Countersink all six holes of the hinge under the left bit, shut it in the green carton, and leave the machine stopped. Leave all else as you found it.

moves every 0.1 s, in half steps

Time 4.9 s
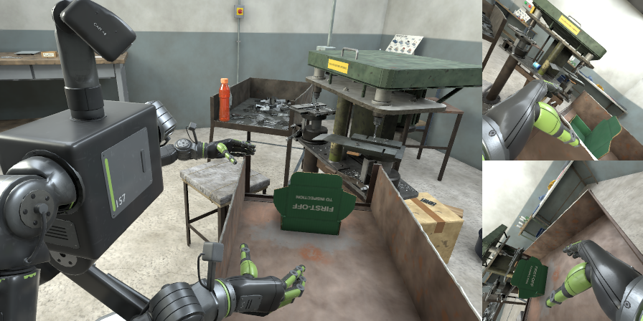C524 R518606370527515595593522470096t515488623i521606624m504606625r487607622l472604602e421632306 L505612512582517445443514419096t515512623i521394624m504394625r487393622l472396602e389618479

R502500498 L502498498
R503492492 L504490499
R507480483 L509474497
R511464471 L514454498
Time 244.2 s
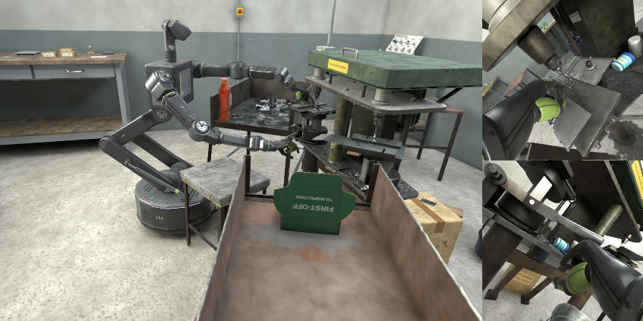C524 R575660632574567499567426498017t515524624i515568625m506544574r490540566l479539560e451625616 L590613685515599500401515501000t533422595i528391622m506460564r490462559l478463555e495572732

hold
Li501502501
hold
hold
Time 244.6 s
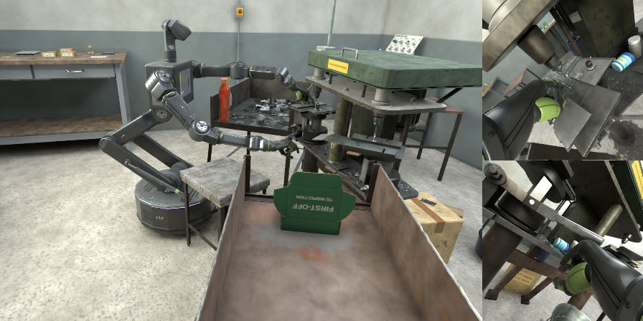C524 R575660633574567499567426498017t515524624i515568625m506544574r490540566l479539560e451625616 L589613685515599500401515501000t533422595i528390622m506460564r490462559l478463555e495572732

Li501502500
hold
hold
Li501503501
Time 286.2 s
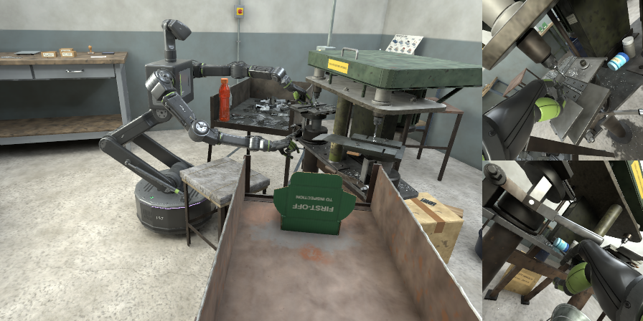C524 R575660632574567499567426498017t515524624i515569626m506544574r490540566l479539560e451626617 L586612683515599500401515502000t533422595i529390621m506460564r490462559l478463555e497571737

hold
hold
hold
hold
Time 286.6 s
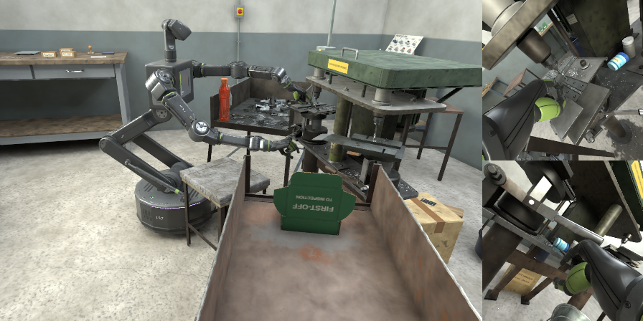C524 R575660632574567499567426498017t515524624i515569626m506544574r490540566l479539560e451626617 L586612683515599500401515502000t533422595i529390621m506460564r490462559l478463555e497571737

hold
hold
hold
hold
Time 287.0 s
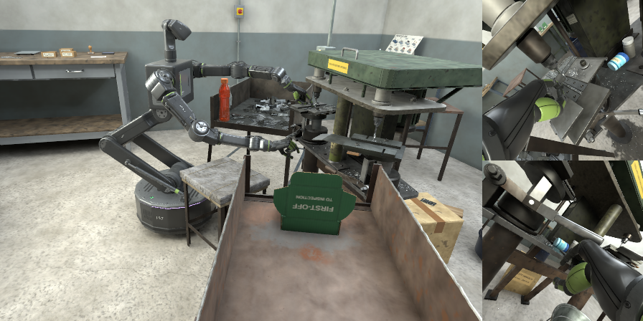C524 R575660632574567499567426498017t515524624i515569626m506544574r490540566l479539560e451626617 L586612683515599500401515502000t533422595i529390621m506460564r490462559l478463555e497571737

hold
hold
hold
hold
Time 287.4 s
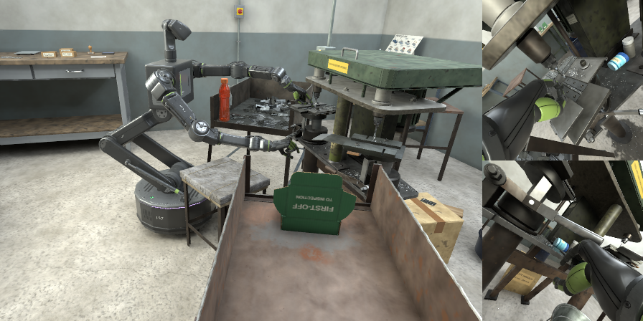C524 R575660632574567499567426498017t515524624i515569626m506544574r490540566l479539560e451626617 L586612683515599500401515502000t533422595i529390621m506460564r490462559l478463555e497571737

Li499504502
hold
hold
hold
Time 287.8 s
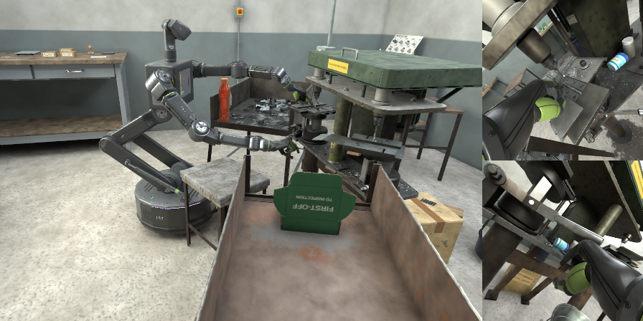C524 R575660632574567499567426498017t515524624i515569626m506544574r490540566l479539560e451626617 L585612683515599500401515502000t533422595i528390622m506460564r490462559l478463555e497571737

Li500504502
hold
Li500503501
hold
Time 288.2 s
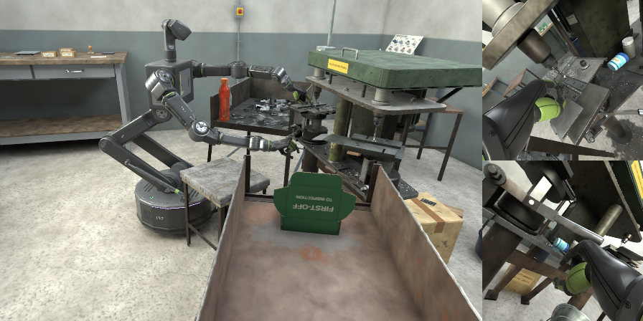C524 R575660632574567499567426498017t515524624i515569626m506544574r490540566l479539560e451626617 L585612683515599500401515502000t533422595i528390622m506460564r490462559l478463555e497571737

hold
Li500503501
Li500504501
hold
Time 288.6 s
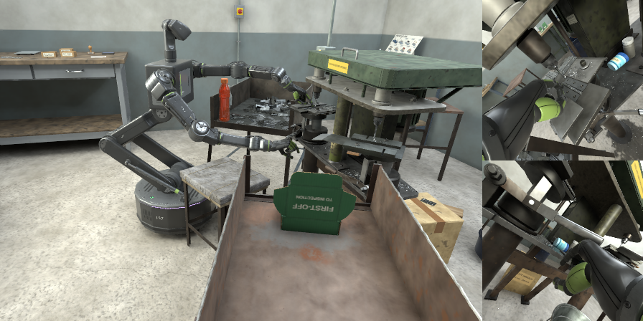C524 R575660632574567499567426498017t515524624i515569626m506544574r490540566l479539560e451626617 L586612683515599500401515502000t533422595i529390621m506460564r490462559l478463555e497571737

hold
hold
R502488502 L491502505
R500502502 L491504505
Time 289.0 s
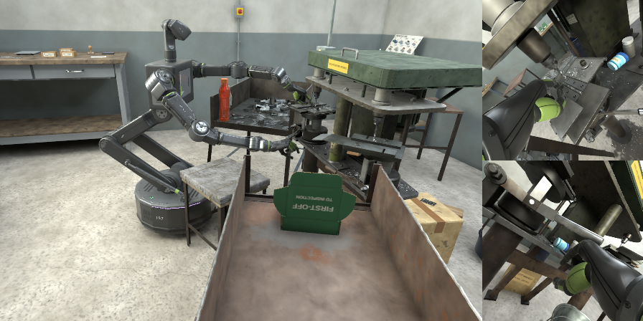C524 R575661632575567499567425498017t515524624i515569626m506544574r490540566l479539560e451626617 L585613683515599500401515502000t533422595i529390621m506460564r490462559l478463555e497571738

R500514502 L493506505
R500518502 L495504505
R500520502
R494528501 L496504501
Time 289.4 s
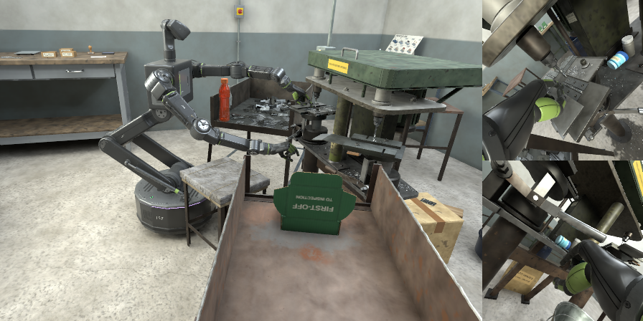C524 R575665633575566499566425498017t515524624i515569626m506544574r490540566l479539560e453625620 L585613684515599500401515502000t533422595i529391622m506460564r490462559l478463555e497572737

R480518501 L487504496e499492504
R459508501 L473502489e502494513
R435500501 L468502486
R416498502 L466502486
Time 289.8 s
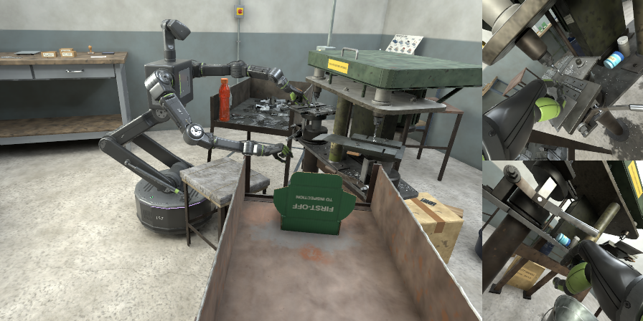C524 R565667633574567499567426498017t515524624i515569626m506544574r490540566l479539560e445631616 L580613681515599500401515501000t533422595i529389621m506460564r490462559l478463555e497571740

R411500501 L466502486i500505502
R418500502 L466502486
R437500503 L466502484
R457500503 L468502486
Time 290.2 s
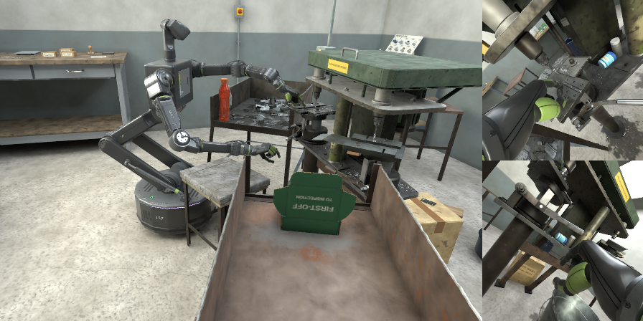C524 R550668633574567499567426498017t515524624i515569626m506544574r490540566l479539560e429636606 L574613678515599500401515501000t533422595i529389621m506460564r490462559l478463555e498570742

R478500500 L470502487i500506502e500494502
L473502489e497492506
L481502495
hold
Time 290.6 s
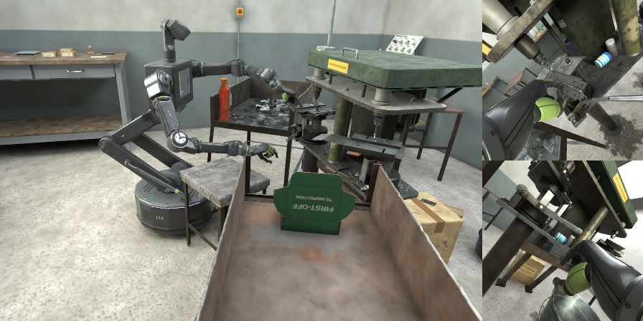C524 R548668633574567499567426498017t515524624i515569626m506544574r490540566l479539560e427636605 L570613676515599500401515501000t533422595i529390621m506460564r490462559l478463555e498569743

L496490501
L498480502
L498472502
L498472502i500498499
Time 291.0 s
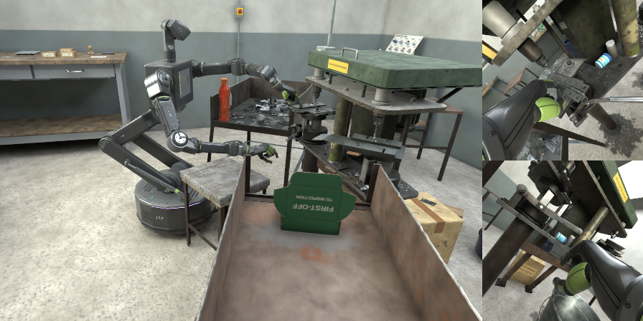C524 R548668633574567499567426498017t515524624i515569626m506544574r490540566l479539560e427636605 L569610676514599500401514502000t533422595i529395623m506460564r490462559l478463555e497568743

L498482502i500496499
hold
L500496502i500497499
hold
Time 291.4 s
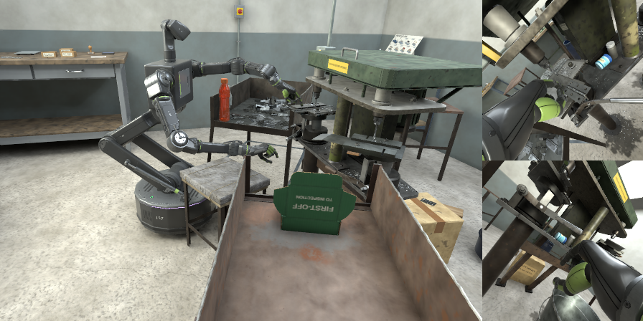C524 R548668633574567499567426498017t515524624i515569626m506544574r490540566l479539560e427636605 L569608676514599500401514502000t533422595i529390622m506460564r490462559l478463555e497567743

hold
hold
hold
hold
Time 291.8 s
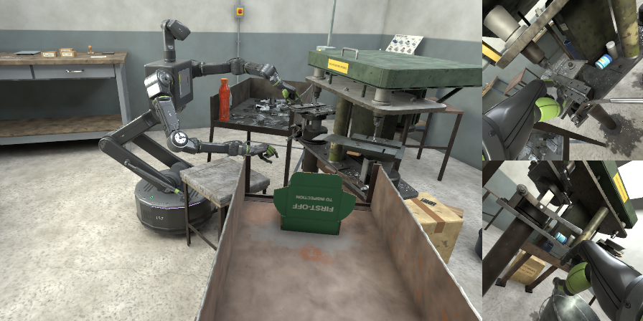C524 R548668633574567499567426498017t515524624i515569626m506544574r490540566l479539560e427636605 L569608676514599500401514502000t533422595i529390621m506460564r490462559l478463555e497567743

hold
hold
hold
hold
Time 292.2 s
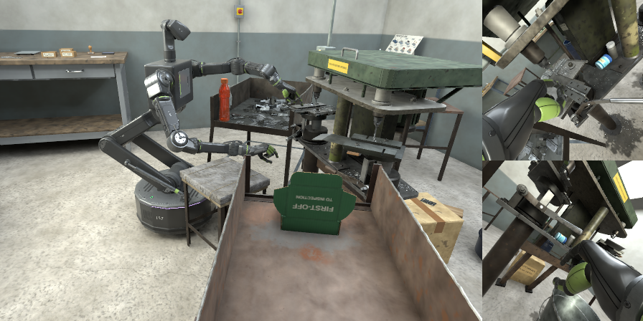C524 R548668633574567499567426498017t515524624i515569626m506544574r490540566l479539560e427636605 L569608676514599500401514502000t533422595i529390621m506460564r490462559l478463555e497567743

hold
hold
hold
hold
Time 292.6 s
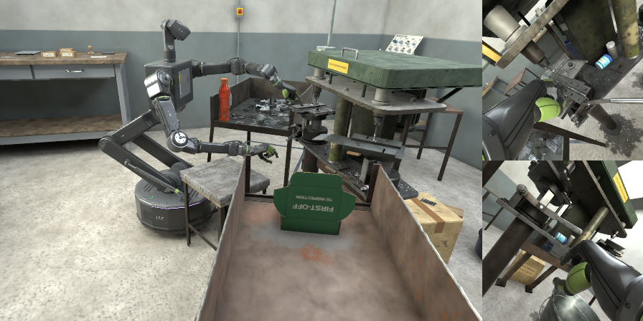C524 R548668633574567499567426498017t515524624i515569626m506544574r490540566l479539560e427636605 L569608676514599500401514502000t533422595i529390621m506460564r490462559l478463555e497567743

hold
hold
hold
hold
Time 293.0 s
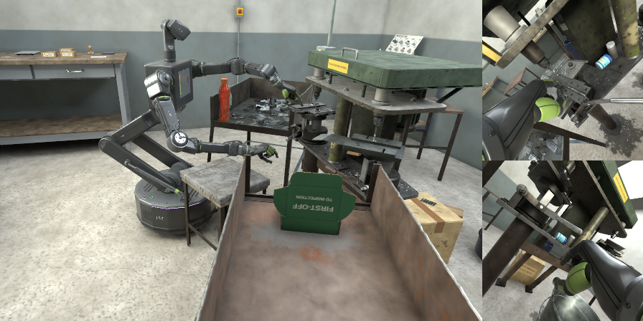C524 R548668633574567499567426498017t515524624i515569626m506544574r490540566l479539560e427636605 L569608676514599500401514502000t533422595i529390621m506460564r490462559l478463555e497567743

hold
hold
hold
hold
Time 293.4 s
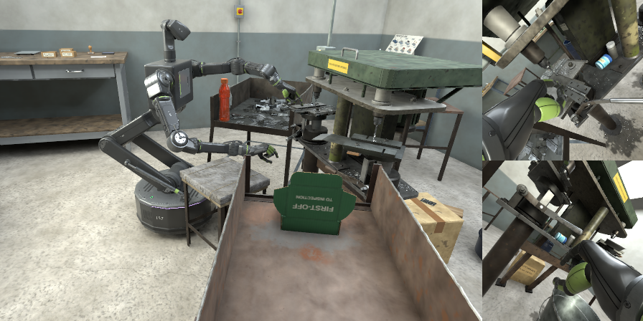C524 R548668633574567499567426498017t515524624i515569626m506544574r490540566l479539560e427636605 L569608676514599500401514502000t533422595i529390621m506460564r490462559l478463555e497567743

hold
hold
hold
hold
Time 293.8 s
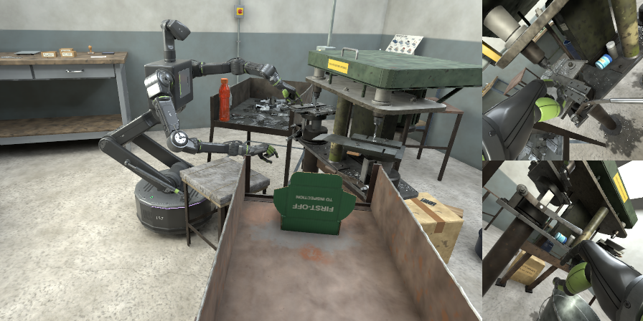C524 R548668633574567499567426498017t515524624i515569626m506544574r490540566l479539560e427636605 L569608676514599500401514502000t533422595i529390621m506460564r490462559l478463555e497567743

hold
hold
hold
hold
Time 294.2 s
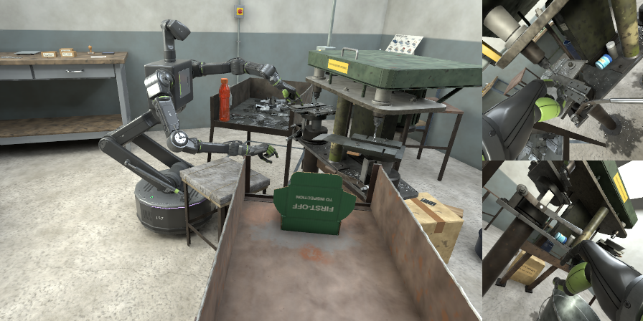C524 R548668633574567499567426498017t515524624i515569626m506544574r490540566l479539560e427636605 L569608676514599500401514502000t533422595i529390621m506460564r490462559l478463555e497567743

hold
hold
hold
hold
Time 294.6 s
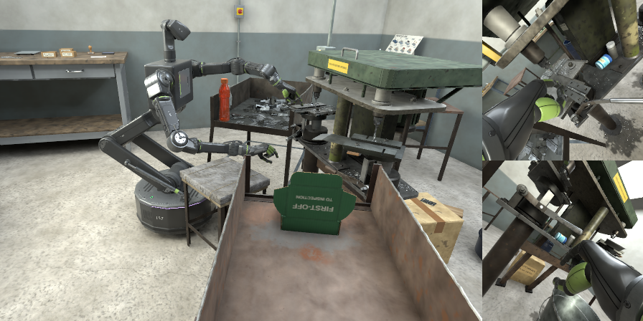C524 R548668633574567499567426498017t515524624i515569626m506544574r490540566l479539560e427636605 L569608676514599500401514502000t533422595i529390621m506460564r490462559l478463555e497567743

hold
hold
L493480507
L485462514
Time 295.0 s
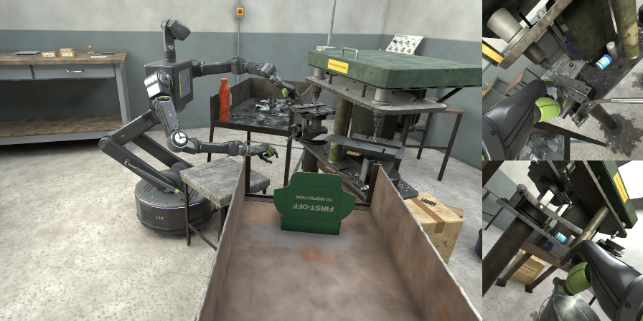C524 R548668633574567499567426498017t515524624i515569626m506544574r490540566l479539560e427636605 L569606677514599500401514502000t533422595i529390621m506460564r490462559l478463555e497566743

L478440523
R498494502 L471428527e496460534
R499484504499500494500e502498500 L468418533e493452539
R503472509498500486500e501500504 L467414541498500500500
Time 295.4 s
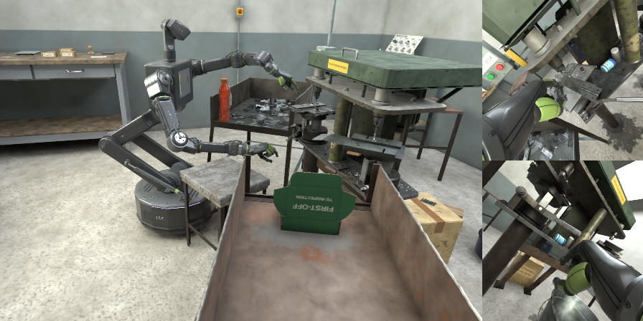C524 R548666633576565498565424499017t515524624i515569626m506544574r490540566l479539560e427636605 L563590683515599500401515502000t533422595i529390621m506460564r490462559l478463555e497558751

R504456513500498478500 L482428548499502492500
R505444517501498474500 L503446551499502482500
R507436519502498468500 L523462553499502471500
R509430520502498464500 L535472555498502465500
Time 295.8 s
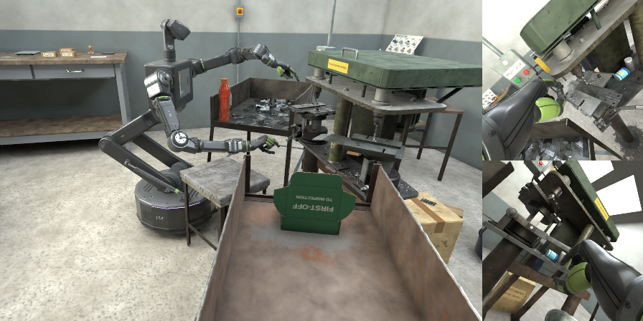C524 R550653637588547500547412499017t515524624i515569626m506544574r490540566l479539560e427637607 L566579694531595499405531503000t533422595i529390621m506460564r490462559l478463555e495553763

R509428520500496464500 L537480553500504465500
R509426520500496464500 L539480554500504465500
R509428520500498464500 L540480552498504463500e491514551
R509430520500498464500 L540480552498504463500e489516549
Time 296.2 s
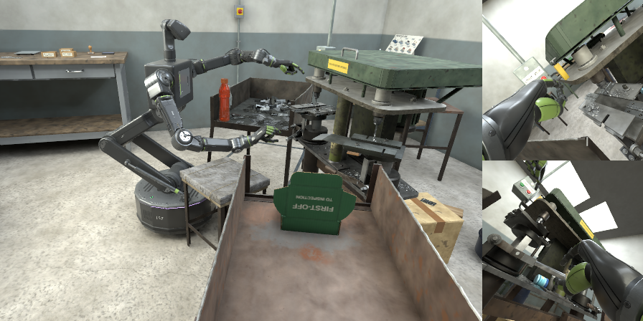C524 R552637641598521502521402500017t515524624i515569626m506544574r490540566l479539560e432635608 L576575705555583497417555505000t533422595i529390621m506460564r490462559l478463555e494556775

R512432522500498464500 L538482547498504465500e491520543
R514438523502498468500 L538486541499502469500
R518444527502498478500 L541488533499502480500
R521450530500498488500 L542490528500500490500
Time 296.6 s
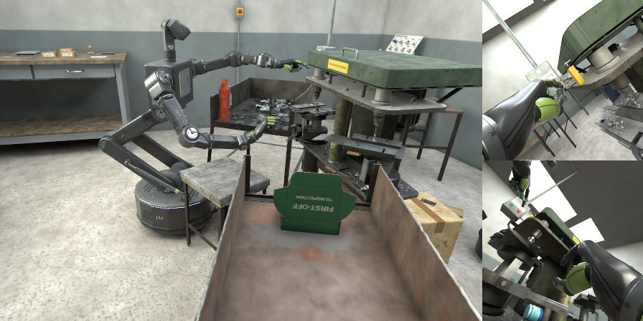C524 R556624647600502503502400500017t515524624i515569626m506544574r490540566l479539560e440633612 L586572713569572495428570505000t533422595i529390621m506460564r490462559l478463555e492560782

R524454535499500494500 L545488520
R528456539 L546490514500500498500
R527460541 L537492510
R528462539 L525494508
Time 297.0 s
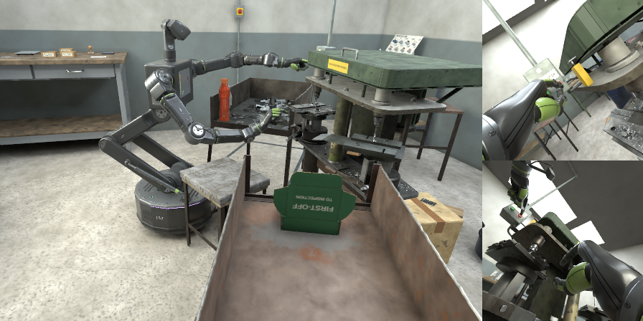C524 R562615655600500503500400500017t515524624i515569626m506544574r490540566l479539560e446631618 L595570716570571495429570505000t533422595i529390621m506460564r490462559l478463555e494561779

R522468534 L519494505
R516476523 L515496505
R508486512 L515498505
L513498504
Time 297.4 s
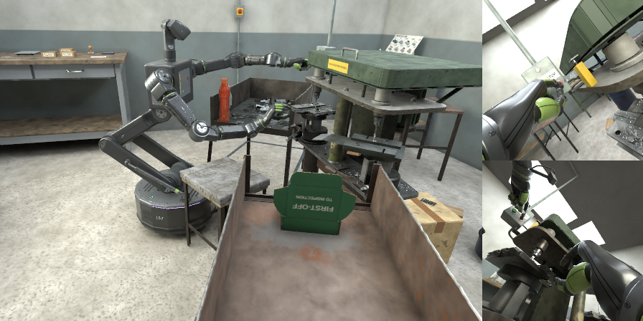C524 R566611660600500503500400500017t515524624i515569626m506544574r490540566l479539560e451629622 L599570717570571495429571505000t533422595i529391622m506460564r490462559l478463555e494562777

L508498503
R498500500 L500500500
L483500495e497492506
L463500490e491490519
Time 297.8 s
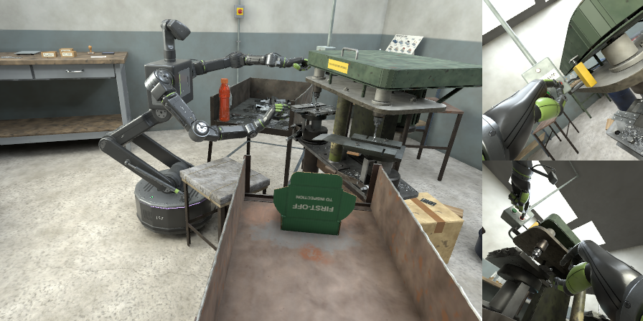C524 R566611660600500503500400500017t515524624i515569626m506544574r490540566l479539560e451629623 L597570717571571495430571505000t533422595i529390621m506460564r490462559l478463555e494561777

L446498485
L436498481500500502500
L437498475501500506500
L442500470500498514500
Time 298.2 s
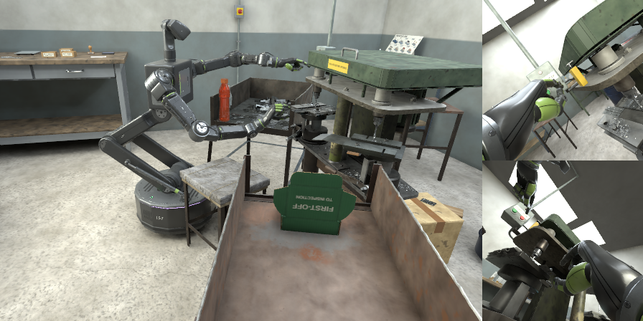C524 R566611660600500503500400500017t515524624i515569626m506544574r490540566l479539560e451629623 L585570713569573495428569505000t533422595i529390621m506460564r490462559l478463555e492560782

L446500460500498524500
L447502454502496533500e502464466
L445502452502496537500
L444502450501496539500
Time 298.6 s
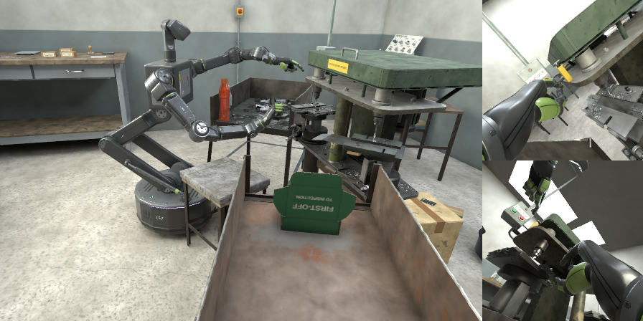C524 R566611660600500503500400500017t515524624i515569626m506544574r490540566l479539560e451630622 L572572703549587497413549504000t533422595i529390621m506460564r490462559l478463555e493554776

L446504450501498539500
L450504451502498537500
L453504455502496535500
L458502460501496531500
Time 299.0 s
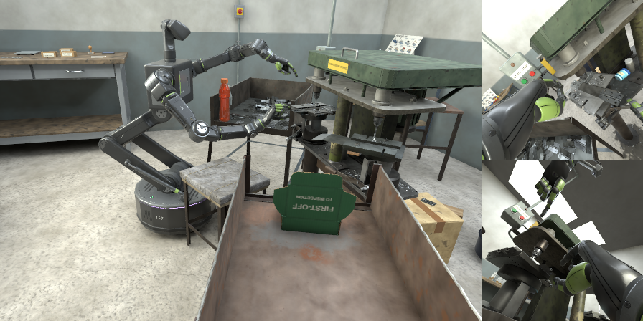C524 R566611660600500503500400500017t515524624i515569626m506544574r490540566l479539560e451629622 L561574693524597499403524502000t533422595i529390621m506460564r490462559l478463555e494550765

L467502470500498522500
L477502480501500516500
L487500492
L494498497
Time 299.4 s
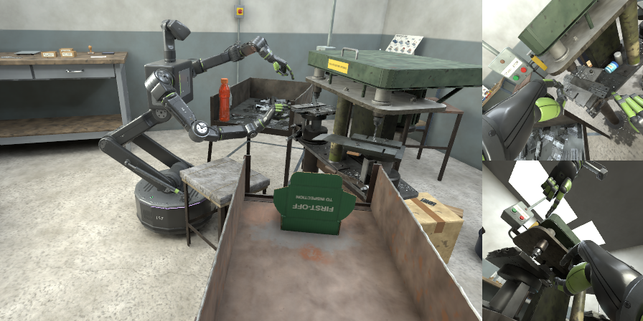C524 R566611660600500503500400500017t515524624i515569626m506544574r490540566l479539560e451629622 L556575689514599500401514502000t533422595i529390621m506460564r490462559l478463555e494549759

hold
hold
hold
hold
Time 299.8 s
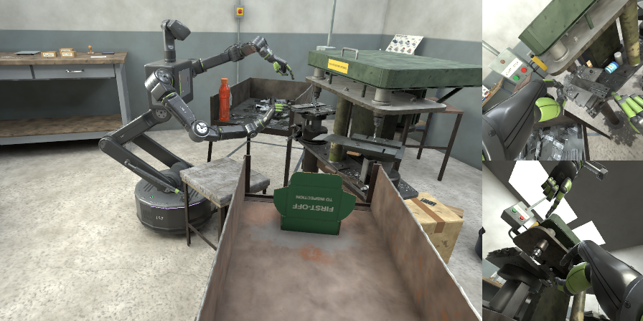C524 R566611660600500503500400500017t515524624i515569626m506544574r490540566l479539560e451629622 L556575689514599500401514502000t533422595i529390621m506460564r490462559l478463555e494549759

hold
hold
hold
hold
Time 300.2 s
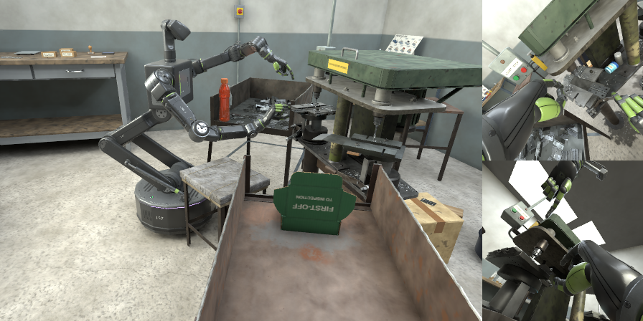C524 R566611660600500503500400500017t515524624i515569626m506544574r490540566l479539560e451629622 L556575689514599500401514502000t533422595i529390621m506460564r490462559l478463555e494549759

hold
hold
hold
hold
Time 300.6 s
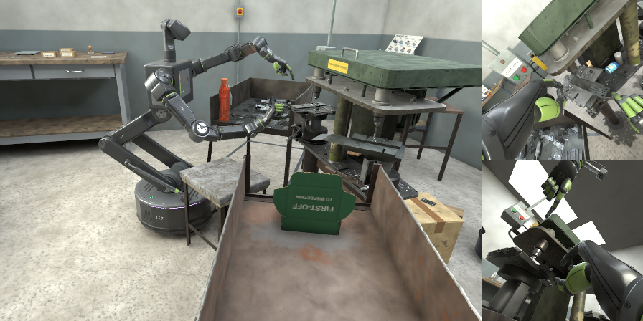C524 R566611660600500503500400500017t515524624i515569626m506544574r490540566l479539560e451629622 L556575689514599500401514502000t533422595i529390621m506460564r490462559l478463555e494549759

hold
hold
hold
hold
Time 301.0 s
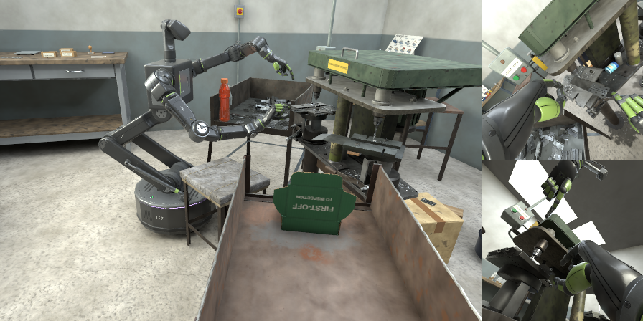C524 R566611660600500503500400500017t515524624i515569626m506544574r490540566l479539560e451629622 L556575689514599500401514502000t533422595i529390621m506460564r490462559l478463555e494549759

hold
hold
hold
hold
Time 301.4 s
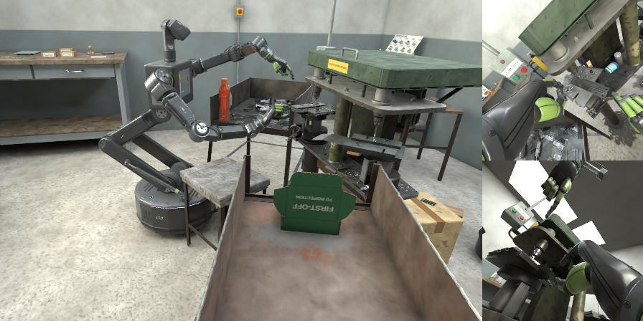C524 R566611660600500503500400500017t515524624i515569626m506544574r490540566l479539560e451629622 L556575689514599500401514502000t533422595i529390621m506460564r490462559l478463555e494549759

hold
hold
hold
hold
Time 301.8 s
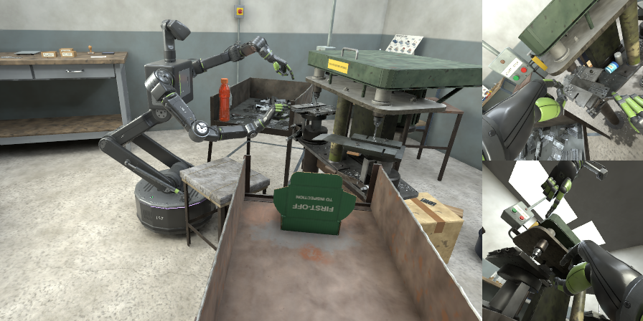C524 R566611660600500503500400500017t515524624i515569626m506544574r490540566l479539560e451629622 L556575689514599500401514502000t533422595i529390621m506460564r490462559l478463555e494549759

hold
hold
hold
hold
